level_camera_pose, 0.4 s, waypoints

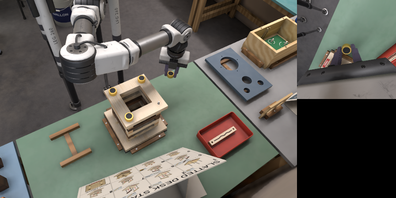R 139 704 610, 0 100 1, 98 0 -19, 28. Base. Camera 841, 5 83 56, 100 -6 0
R535676403500600501598500481028 B500500500

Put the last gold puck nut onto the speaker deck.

R527662380500600500592500540000
